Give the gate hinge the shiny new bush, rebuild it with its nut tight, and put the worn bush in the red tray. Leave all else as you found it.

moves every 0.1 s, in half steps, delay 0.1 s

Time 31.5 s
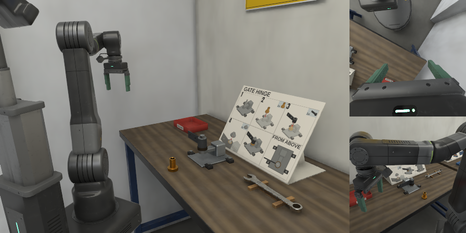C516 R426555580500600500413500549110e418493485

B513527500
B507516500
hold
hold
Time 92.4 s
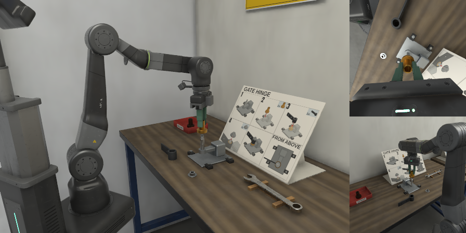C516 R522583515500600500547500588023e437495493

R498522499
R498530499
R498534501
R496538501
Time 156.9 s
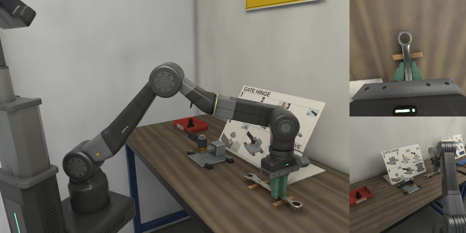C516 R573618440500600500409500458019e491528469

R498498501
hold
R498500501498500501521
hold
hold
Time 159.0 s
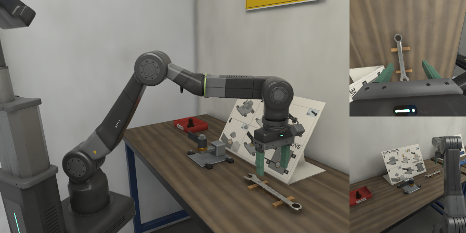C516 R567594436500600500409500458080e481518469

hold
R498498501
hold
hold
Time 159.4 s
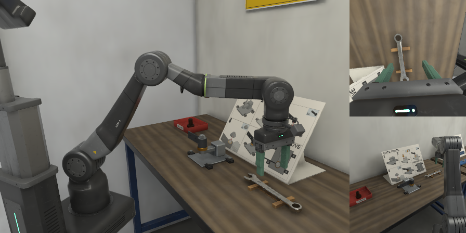C516 R567594436500600500409500458080e481518469

hold
hold
hold
hold
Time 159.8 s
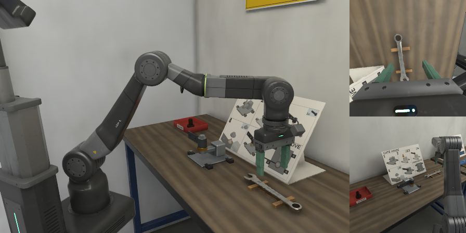C516 R567594436500600500409500458080e481518469

done
